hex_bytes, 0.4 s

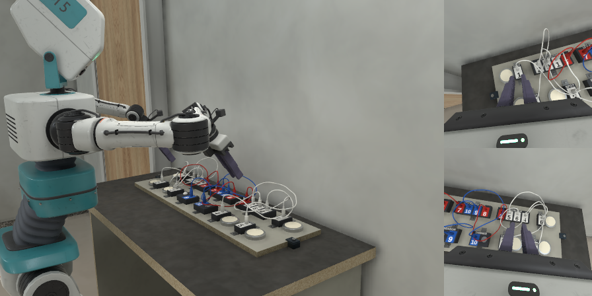R 36 374 1342, 48 82 31, 56 -2 -83, 18. L -239 426 1815, 51 82 26, 45 1 -89, 19. Base. Camera 554, -1 21 98, 100 3 0

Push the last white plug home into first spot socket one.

800800800800800800DB06F283636C800800800DAE800800800
